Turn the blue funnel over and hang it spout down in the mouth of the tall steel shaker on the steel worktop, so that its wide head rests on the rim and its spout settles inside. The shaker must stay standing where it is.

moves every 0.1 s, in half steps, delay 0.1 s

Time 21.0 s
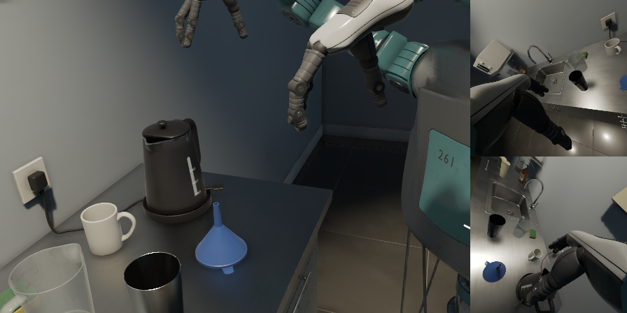C525 R486534461500600500407500464096t515488623i521606624m504606625e537528522 L528542371500600500593500536096t515512623i521394624m504394625e596520329

hold
R497508497t500506501i500494501m500494500
R491520491t500511501i500489501m500488500
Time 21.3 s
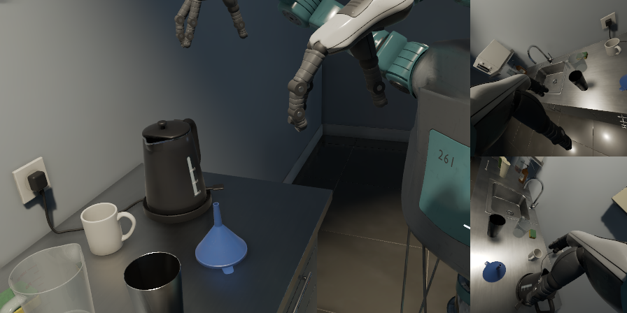C525 R486534461500600500407500464096t515488623i521605624m504606625e537528522 L528542371500600500593500536096t515512623i521394624m504394625e596520329

R481544481t500511501i500488501m500488500
R471570470t500512500i500488500m500488500
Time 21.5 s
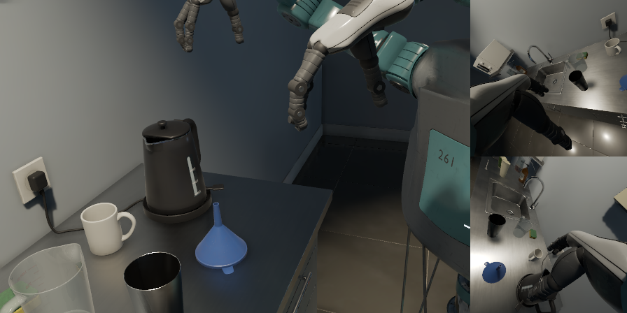C525 R485536460500600500407500464086t515496624i521597626m504598625e537529521 L528542371500600500593500536096t515512623i521394624m504394625e596520329

R466594461500498500500t500512500i500489500m500488500
R467610456t500512500i500489500m500488500
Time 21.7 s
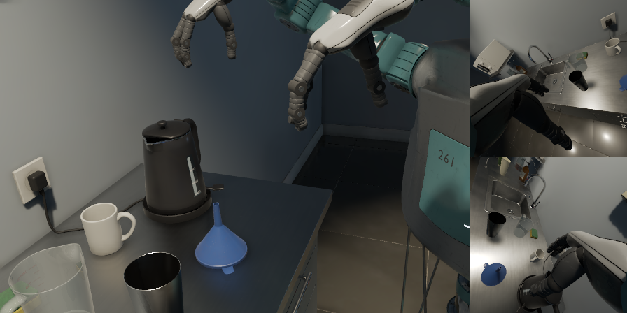C525 R482545456500600500407500464073t515502624i521590626m504591625e535532521 L528542371500600500593500536096t515512623i521394624m504394625e596520329

R473618456t500513500i500489500m500488500e480542498
R477622457500498500500t500511500i500489500m500488500e482540496
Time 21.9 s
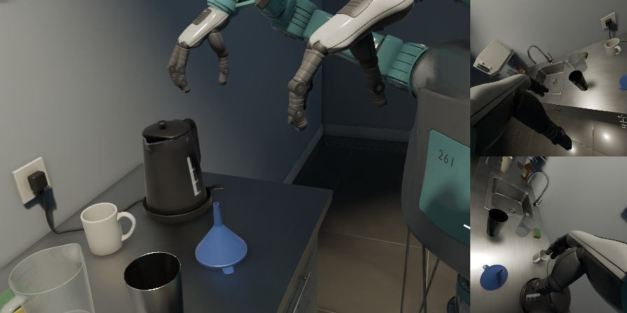C525 R478556452500600500407500463059t515510624i521583626m504583625e532536520 L528542371500600500593500536096t515512623i521394624m504394625e596520329

R485622461t500510500i500495500m500495500e484538495
R492622463498498501500t500502500i500494500m500495500
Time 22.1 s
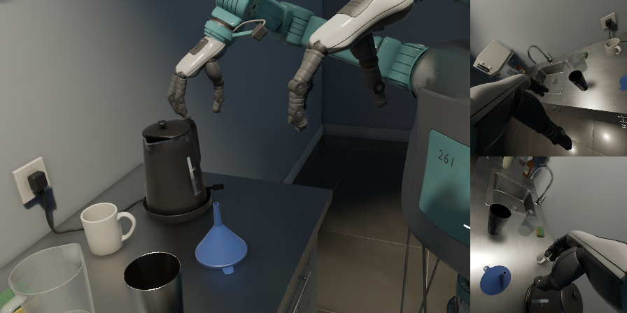C525 R477566449500600501407500463048t515515624i521578626m504578625e530540520 L528542371500600500593500536096t515512623i521394624m504394625e596520329

R501622466498498501500t500502500i500497500m500497500
R509620470t500502499i500496499m500498499
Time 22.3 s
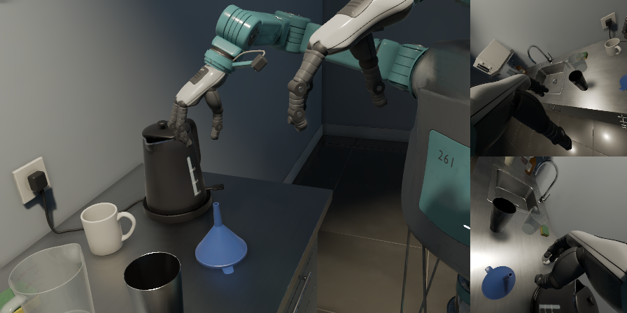C525 R476582444500600500407500462040t515519624i521574626m504575625e529545519 L528542371500600500593500536096t515512623i521394624m504394625e596520329

R515610474t501513498i500491498m500495499
R518598479500498500500t500502500i500498500m500499500e493532498
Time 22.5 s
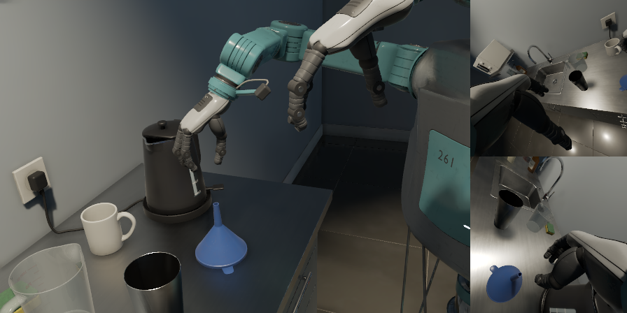C525 R477594441500600500408500462037t515521624i521572625m504573625e527550519 L528542371500600500593500536096t515512623i521394624m504394625e596520329

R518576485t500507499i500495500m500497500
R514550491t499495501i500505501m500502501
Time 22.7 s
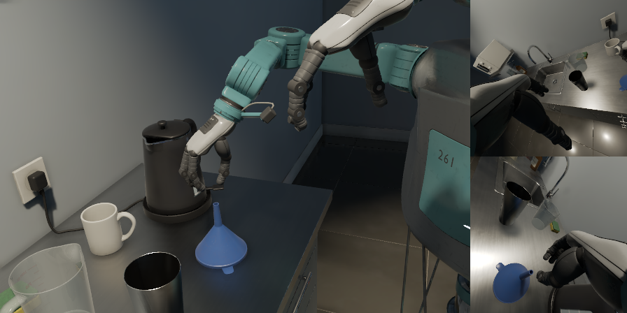C525 R479604439500600500408500461029t516526624i521568625m504571625e526553518 L528542371500600500593500536096t515512623i521394624m504394625e596520329

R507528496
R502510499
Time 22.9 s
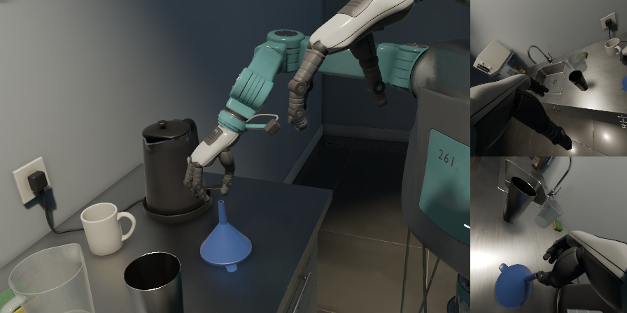C525 R480608438500600500408500461030t515525624i521569625m504571625e526555518 L528542371500600500593500536096t515512623i521394624m504394625e596520329

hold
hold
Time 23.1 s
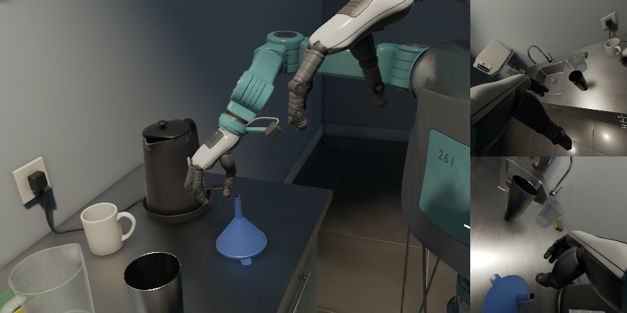C525 R480609438500600500408500461035t515522624i521572625m504572626e525556517 L528542371500600500593500536096t515512623i521394624m504394625e596520329

hold
R526498515
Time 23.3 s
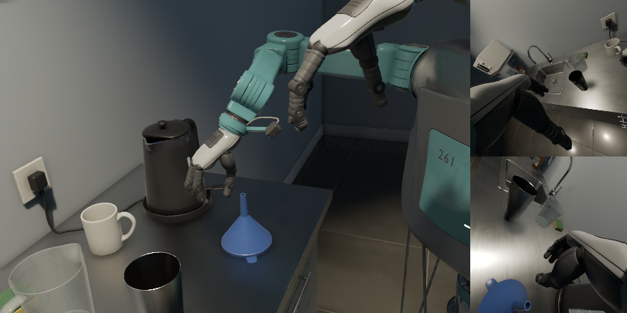C525 R480609438500600500408500461036t515522624i521572625m504573626e525556518 L528542371500600500593500536096t515512623i521394624m504394625e596520329

R549498528
R557502532
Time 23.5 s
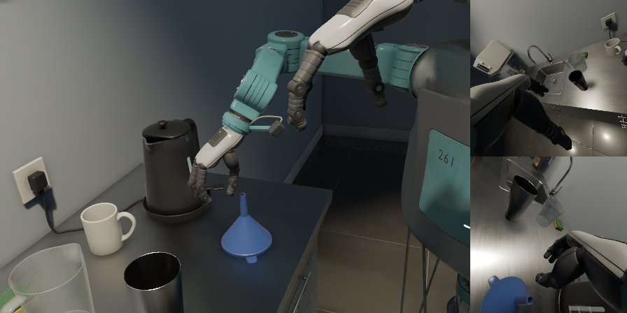C525 R484609440500600500408500461036t515522624i521572625m504573626e526556519 L527542371500600500593500536096t515512623i521394624m504394625e596520329

R549512526
R534528518500498500500
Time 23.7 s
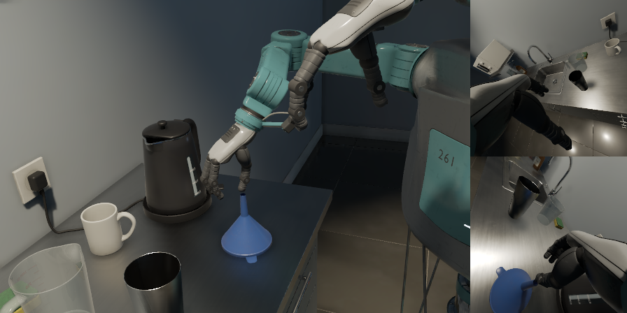C525 R489609443500600500408500461036t515522624i521572625m504573626e528557524 L528542371500600500593500536096t515512623i521394624m504394625e596520329

R521538512t500502500i500497500m500497500
R511546507t501505499m500498499e502514506
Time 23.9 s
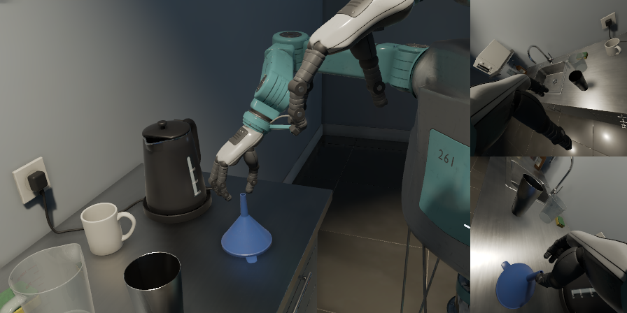C525 R492612445499600500408499460036t515522624i521572625m504573626e530558526 L528542371500600500593500536096t515512623i521394624m504394625e596520329

R504550501t500503500i500498500m500497500e497512499
R500546500t500501500m500499500
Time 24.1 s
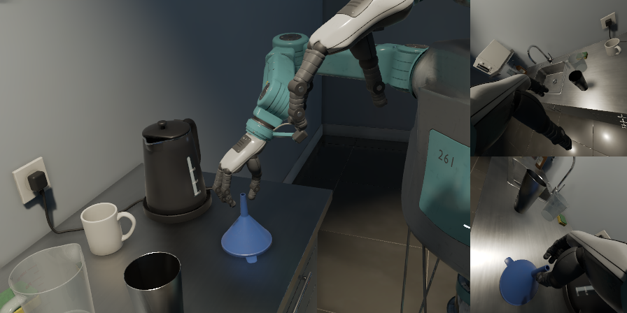C525 R493617445500600500408500460031t515525624i521570625m504570625e530560527 L528542371500600500593500536096t515512623i521394624m504394625e596520329

R500538500t500504500i500497500m500498500
R500526500t500501500i500498500m500498500
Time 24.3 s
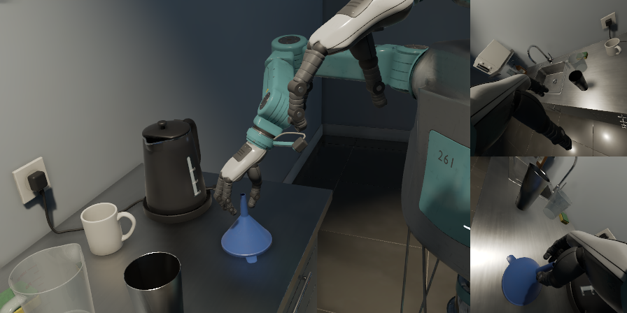C525 R493622445500600500408500460030t515525624i521570625m504570625e530561527 L528542371500600500593500536096t515512623i521394624m504394625e596520329

R500514500t500504500i500495500m500495500
R500506500t500503500i500495500m500495500
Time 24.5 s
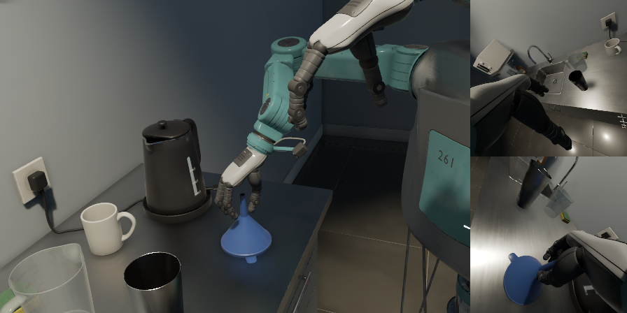C525 R493624445500600500408500460027t515527624i521568625m504569625e530562526 L528542371500600500593500536096t515512623i521394624m504394625e596520329

R500502500t500504500i500495500m500495500
Rt500504500i500495500m500495500
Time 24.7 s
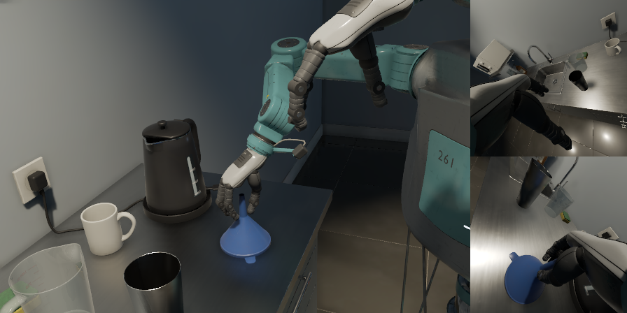C525 R493625445500600500408500460021t515529624i521564625m504565625e530563526 L528542371500600500593500536096t515512623i521394624m504394625e596520329

Ri500495500m500495500
Rt500503500i500495500m500495500
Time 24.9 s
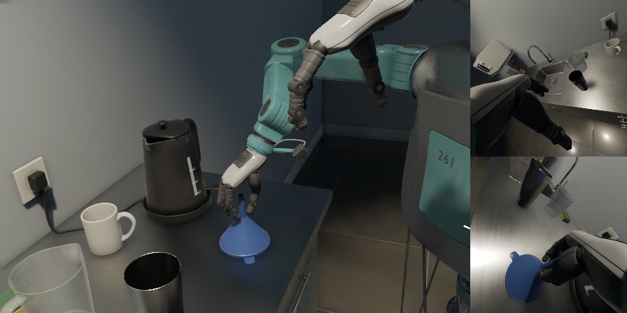C525 R493625445500600500408500460016t515531624i521562626m504562625e530563526 L528542371500600500593500536096t515512623i521394624m504394625e596520329

Rt500504500i500494500m500495500
R500494500t500501500i500498500m500499500 L496502501t500495501i500505501m500506500
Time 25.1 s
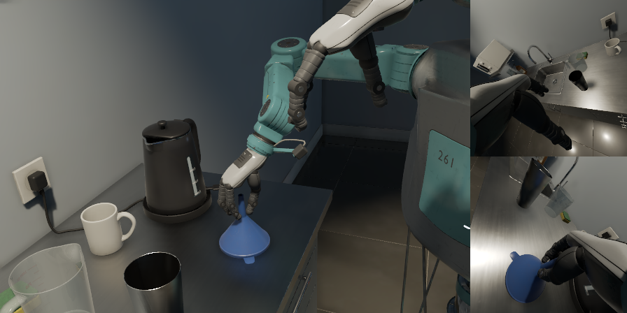C525 R493625445500600500408500460013t515531624i521559626m504560626e530563526 L528542371500600500593500536096t515512623i521394624m504394625e596520329

R500486500t500507498i500496498m500498499 L492504501503500503500t500489501i500511501m500511500
R497472497496502499500t501514495i499493496m500497497 L480508504506502506500t500489501i500512501m500512500
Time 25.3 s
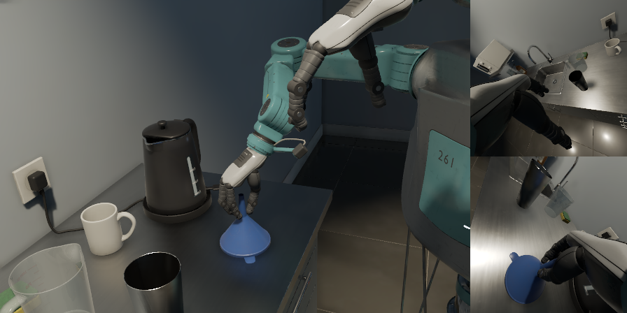C525 R493624445500600500408500460013t515531625i521558626m504559626e530563526 L527542371500600500593500536096t515509624i521398625m504397625e596520329

R493460492491502499500t501516494i499491496m500495497 L468514506511502509500t500488500i500512500m500512500
R487446487480502496500t501512496i499493497m500496498 L454520509515502512500t500488500i500511500m500512500
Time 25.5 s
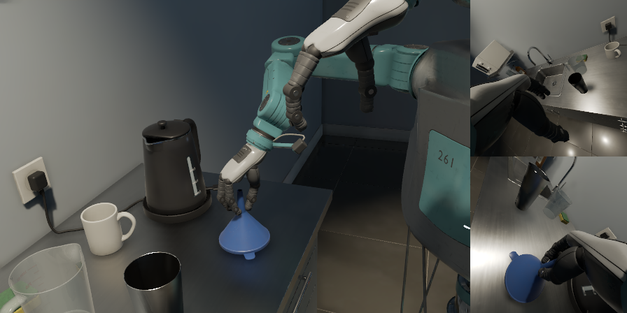C525 R493621445500600498408499461010t515533624i521558625m504559625e530562527 L525543372497600503593501536081t515501624i521406626m504405625e596521329

R481436481465504495500t501509497i500493498m500495498 L440526509520504516500t500488500i500511500m500512500
R475426475451506493500 L434530511523504520500t500487500i500511500m500512500
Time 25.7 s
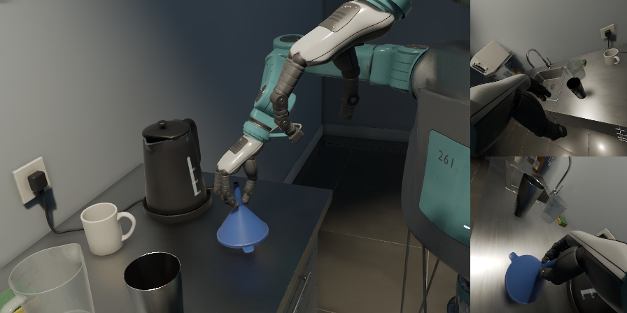C525 R492615443501599490408497462010t515534624i521558625m504560625e531561528 L519545373493599509594504535066t515494624i521413626m504413625e594524328

R470420468440508490500e520500527 L432532510524504522500t500489500i500511500m500512500
R467426463431508489500e519504525 L433532508525504523500t500490500i500511500m500512500e486542484
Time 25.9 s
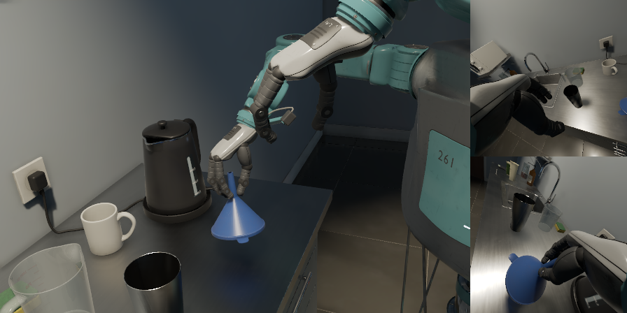C525 R490609440503597476407494464010t516534624i521557625m504559625e533561531 L514548374488598516594506534055t515489624i521418626m504418625e592528327

R464442461429508490500t500511497m501494498 L435532507527504523500t500492500i500506500m500505500e488542483
R465460463429510490500t500512497i499493498 L439530506527504523500t500498500i500504500m500504500
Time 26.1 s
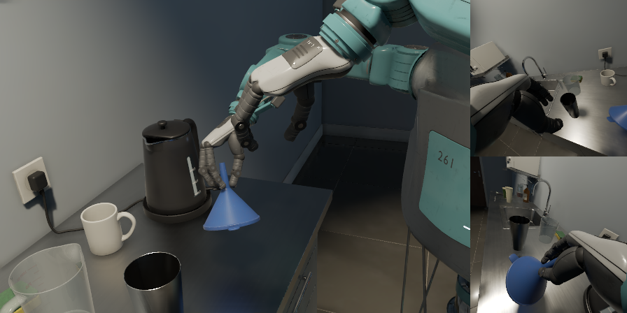C525 R485599434506585448405489470009t516534623i521556625m503559625e534561533 L505551376479594526594512533039t515481624i521427626m504427625e590533325

R466470461429510490500t500514496m501493498 L442532504526504521500t500497500i500502500
R465476459429510490500i499493497m501493497 L448530502526506521500t500496499i500505499m500503499
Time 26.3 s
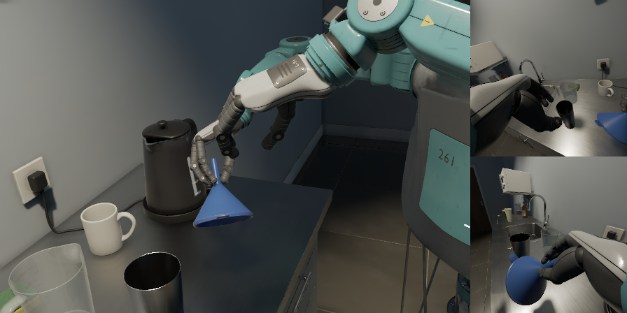C525 R482594429507570429404486477009t516534624i521556625m504560626e535563534 L498554377472589535593516533035t515479624i521429626m504428625e589537324

R468480456430508492500i499492497m501492497 L453528503524504522500t500499500i500501500m500501500
R473484456434506490500m500491496 L460526501524504522500t500499500
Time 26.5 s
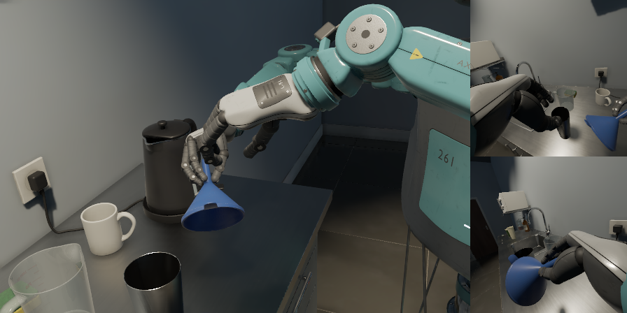C525 R478591424507549413403484484008t515534624i521555625m504560626e535568534 L493557377467584544592519533031t515477624i521431625m504430625e588543322

R474488460435506490500 L466522499523504520500
R472490461438508491500 L470522497523504520500
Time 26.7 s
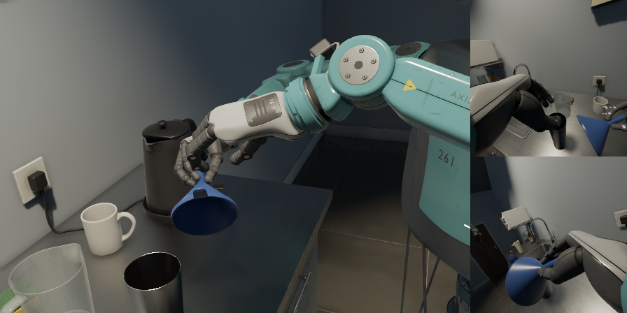C525 R476588419507528404402485489008t515534624i521555625m504559626e534578531 L488560378462577551591523534032t515477624i521430626m504430625e587548321

R467494458435510490500 L472522499523504520500
R466496454431512489500 L475522496524504522500
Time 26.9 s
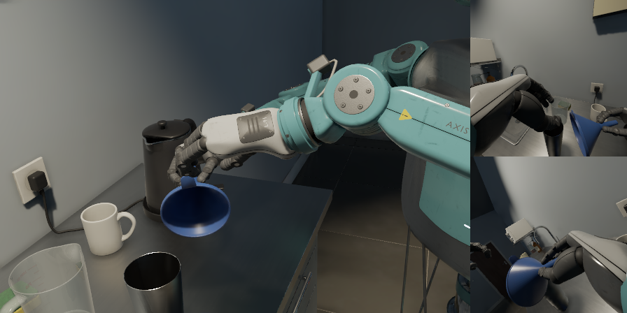C525 R474587416506512401401486492008t515534624i521555625m503559626e535592525 L486561378458572556590526534032t515477624i521430626m504430625e587553320

R465500453429512488500 L480520492524504522500e505548490
R468502454431512489500 L485518492523504520500e508546491
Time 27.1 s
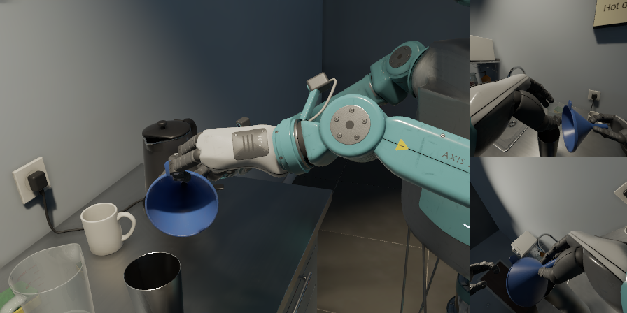C525 R469585411502481402401490500008t515534624i521555625m503559625e538607513 L482564377453561563588531535032t515476624i521430626m504430625e587558319

R473502456438510491500 L490514495520504516500e506542494
R481504462447508492500 L494510496517502513500
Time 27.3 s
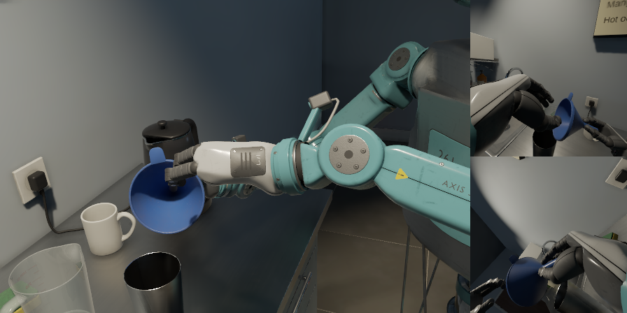C525 R466584406497459409400494506008t515534624i521554625m503559625e542618498 L481565377450553569587534537032t515476624i521430626m504430625e588563318

R486504471462506494500 L497506497511502509500
R492500482477504495500 L499504498506500506500
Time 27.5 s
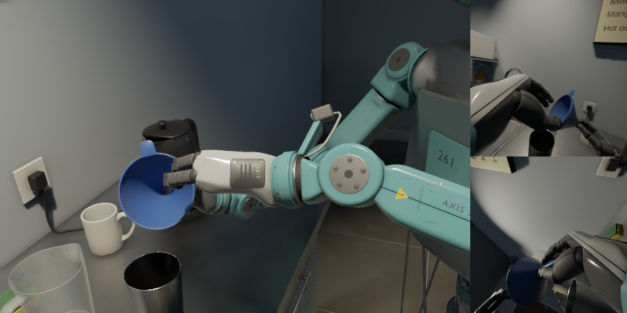C525 R464584403494444418400498508008t515534624i521554625m503559625e545622486 L480566377449547572586535538032t515476624i521430626m504430625e588567318

R497498491489502497500t500510497i500497499m502493497 L499502498503500503500
L500502500
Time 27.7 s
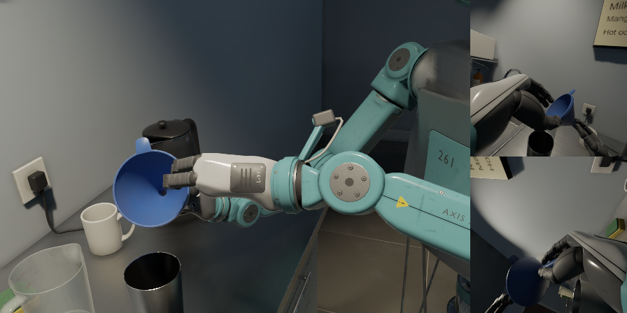C525 R463583402493439421400500509008t515534624i521554625m503559625e547623480 L480566376448545573585536538032t515476624i521430626m504430625e588569318

Rt499510497m501493497
hold
